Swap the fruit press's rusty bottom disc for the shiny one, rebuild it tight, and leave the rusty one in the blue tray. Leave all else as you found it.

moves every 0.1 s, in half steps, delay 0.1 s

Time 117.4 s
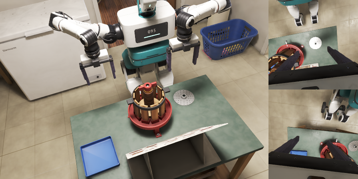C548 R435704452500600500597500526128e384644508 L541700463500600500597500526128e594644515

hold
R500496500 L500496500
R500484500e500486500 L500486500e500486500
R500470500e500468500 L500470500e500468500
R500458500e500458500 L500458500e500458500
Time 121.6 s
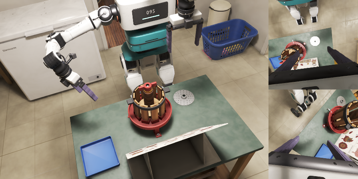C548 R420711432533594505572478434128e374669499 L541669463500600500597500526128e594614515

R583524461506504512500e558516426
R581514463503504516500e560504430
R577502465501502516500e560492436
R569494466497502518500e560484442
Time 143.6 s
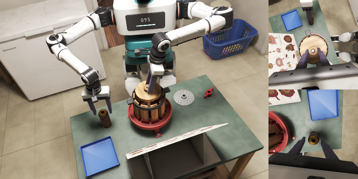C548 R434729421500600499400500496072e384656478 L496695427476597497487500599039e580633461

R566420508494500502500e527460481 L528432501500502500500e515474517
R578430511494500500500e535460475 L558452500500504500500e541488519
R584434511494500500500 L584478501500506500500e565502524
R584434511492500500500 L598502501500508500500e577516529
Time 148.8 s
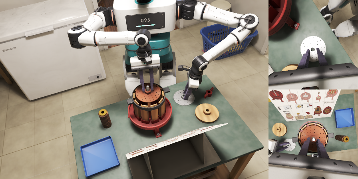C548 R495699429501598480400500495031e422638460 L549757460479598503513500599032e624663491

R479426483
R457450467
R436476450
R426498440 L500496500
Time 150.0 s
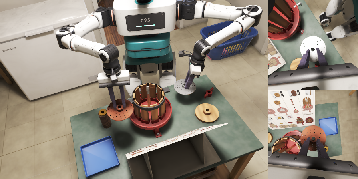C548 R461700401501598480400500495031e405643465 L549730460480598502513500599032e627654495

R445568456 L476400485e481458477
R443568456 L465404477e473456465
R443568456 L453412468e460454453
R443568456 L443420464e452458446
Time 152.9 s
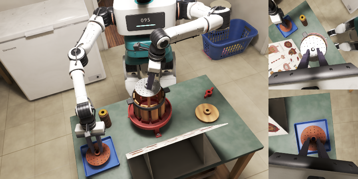C548 R428750375501598479400500495031e412669461 L497693426480598503513500599032e576633460

R500524500500500500517 L500582502
R502512500 L500596500
L502600500e504542492
R498498500 L502600502e500544492
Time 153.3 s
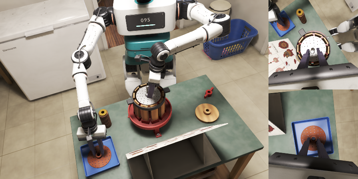C548 R428756375501598480400500495031e415673461 L497710426480598502513500599032e578641458

R498500500 L500596502e496546492
L500582500e496542494
L500562500e494528496
L500542502
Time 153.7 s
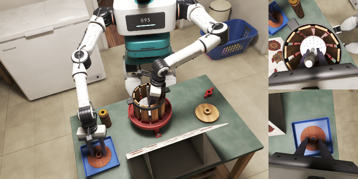C548 R428756375501598479400500495048e415673461 L497731426479598502513500599032e577651457

L498528500500500500516
L500512500
hold
hold
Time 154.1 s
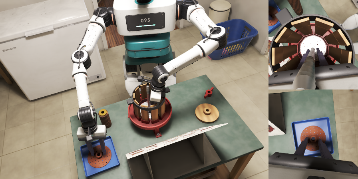C548 R428756375501598479400500495048e415673461 L497738426480598503513500599032e576654456

hold
hold
R500496500
R500474502502500500500
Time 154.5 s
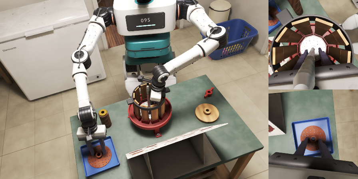C548 R428756375501598479400500495048e415673461 L497738426480598503513500599048e576654456

R502450510504500500524
R505438536508500500500
R508436564510500500500
R509442586512500500500
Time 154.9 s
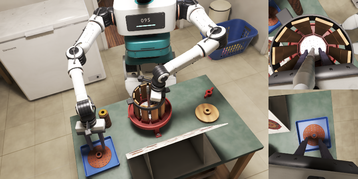C548 R429745380501599483400500495048e409668462 L497738426479598503513500599048e576654456

R511450596514500500500
R513456600514500500500
R515456601514500500500 L500498500
R513456598514500500500e457470533 L500478500e502498500
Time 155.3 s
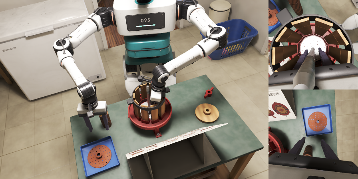C548 R431734400500600491400499495072e394660470 L497738426479598503513500599048e576654456

R513458594514500498500 L500454500e504478502
R511468576512500498500 L502430500e504460504
R508478554508500500500 L500412500e504454506
R503488528 L498404500e504452508
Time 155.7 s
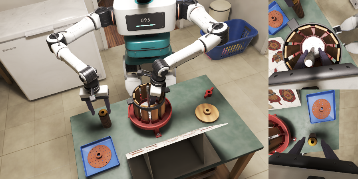C548 R434726418500600498400500495072e386655476 L497726426479598502513500599048e577650457

L500402500
L500402500
L500404500
R502500500 L500408500
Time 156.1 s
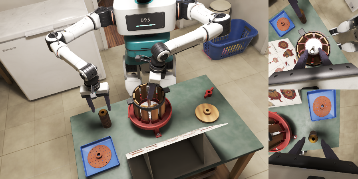C548 R434725420500600499400500496072e384655477 L497705426479598502513500599048e578640459

L504418500500502500510
L528452501
L558492502
L580528501502500502500
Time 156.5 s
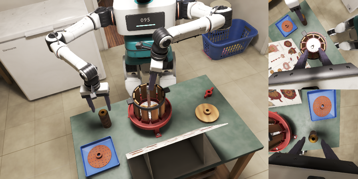C548 R434725420500600500400500495072e385655477 L501691426479598502514501599048e579633461

L590550501e581526527
L592560501
L592560501
L592560503500500500500
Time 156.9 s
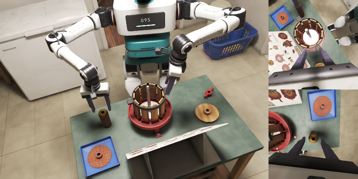C548 R434725420500600500400500495072e385655477 L521702427478598503514500599058e595638466

L592560503
L592560501
L592558501500500500500
L592560503e551526546
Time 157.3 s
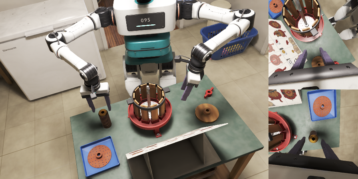C548 R434725420500600500400500495072e384655477 L541715427478597503514500599058e610646474

L592560503502500502500e545522545
L590558501
L590560501
L586564501
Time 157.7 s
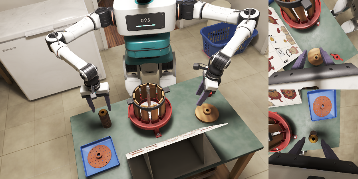C548 R434725420500600500400500495072e384655477 L561728427476597504514500599058e620652484

L574568500500498500500
L546562502
L522552501
L506530500
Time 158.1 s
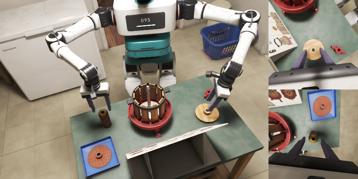C548 R434725420500600500400500495072e384655477 L574742428476597504513500599058e624658490

hold
hold
hold
hold
hold
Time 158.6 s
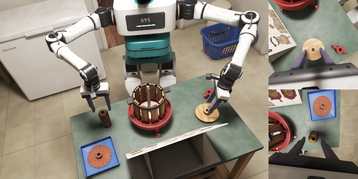C548 R434725420500600500400500495072e385655477 L574744428476597503513500599058e624659490

hold
L498500498
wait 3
L502522500
L502544500
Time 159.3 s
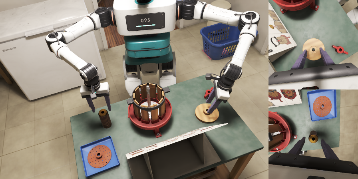C548 R434725420500600500400500495072e385655477 L574744427476597503513500599058e624659489

L500550500
L500542500
L500524500
L500508500
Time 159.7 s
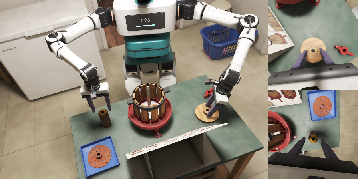C548 R434725420500600500400500495072e385655477 L574753427476597504513500599058e622663488

hold
L500500500500500500471
hold
hold
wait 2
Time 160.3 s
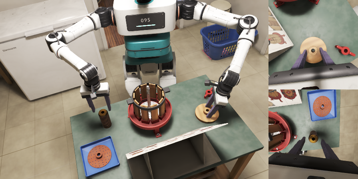C548 R434725420500600500400500495072e385655477 L574755427476597503513500599058e622663488

hold
L500496500
L498474500e504482504
L494446500498498500500
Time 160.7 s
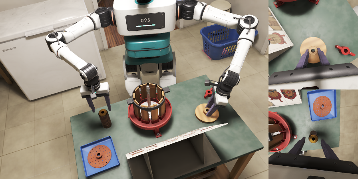C548 R434725420500600500400500495072e385655477 L574754427476597504513500599039e622663488

L482422499500496500500
L468406499500494500500
L454402498500494500500
L448404500500494500500
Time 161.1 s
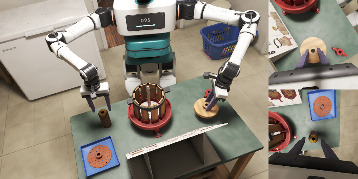C548 R434725420500600500400500495072e385655477 L570739427476597502511500599039e623657489

L446408500502494502500
L446408498502492502500e485462483
L444406498500492500500
L444406500500494500500
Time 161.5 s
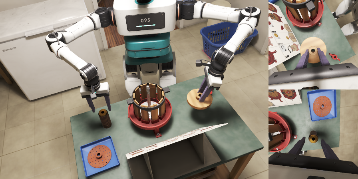C548 R434725420500600500400500495072e385655477 L559719427476597501505500600039e621650486

L440412500500494500500
L434416498500494500500
L424424497500492500500
L418432497500492502500e451458466
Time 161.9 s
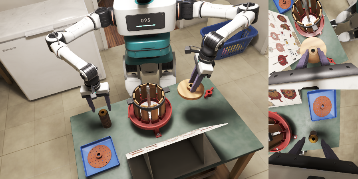C548 R434725420500600500400500495072e385655477 L546699427476597500500500600039e614642480

L410446499500492502500e445458466
L402458499500492500500
L398472499500494500500
L396482499498494502500
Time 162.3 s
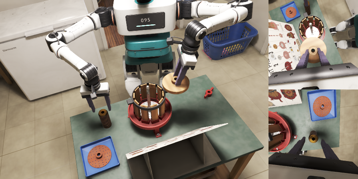C548 R434725420500600500400500495072e385655477 L526687427476597499494500600039e601633472

L396490499498492502500
L400496499498494502500
L418500499500496500500
L442500498500496502500e452490488
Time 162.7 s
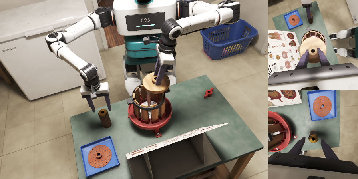C548 R434725420500600500400500495072e385655477 L504685427476597497489500599039e585629464

L472498499
L494498500
hold
L500500500
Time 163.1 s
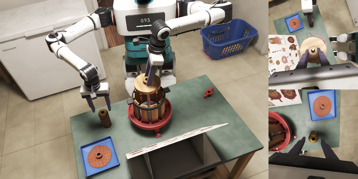C548 R434725420500600500400500495072e385655477 L496685427476597497487500599039e578628463

R500504500 L500502500
R500526502 L500512500
R500552502 L500526500
R500572500 L500534500
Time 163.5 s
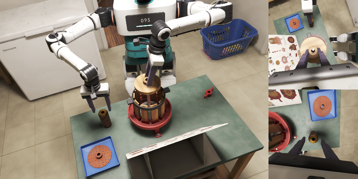C548 R434727420500600500400500495072e385656477 L496686427476597497488500599039e579629463

R500582498 L500540500
R500588500 L500556500
R498586500 L500572500
R498572500500500500500 L500586500
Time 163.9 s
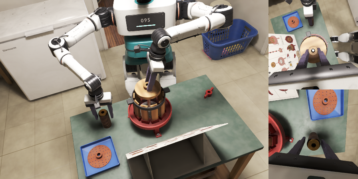C548 R434745420500600500400500495072e386663476 L496695427476597497487500599039e580633461

R500552500500500500469 L500594500
R502528500 L502596500e500538490
L502592500
L500574502
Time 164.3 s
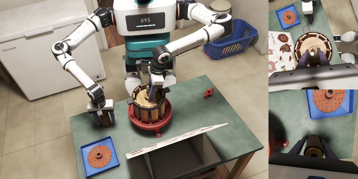C548 R434757420500600500400500495072e387668476 L496716426476597497487500599039e580642459

L500556502
L500538500
L500526500500500498519
L500512500
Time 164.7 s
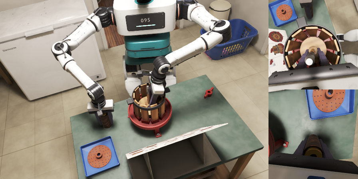C548 R434757420500600500400500495050e387668476 L496729427476597497488500599039e580648458

hold
hold
hold
L500500500
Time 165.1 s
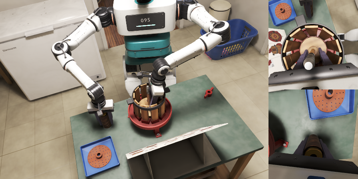C548 R434757420500600500400500495050e387668476 L496731427476597497488500599058e579649458

hold
hold
L500474500
R500494500 L500446500
R500474500 L500418500
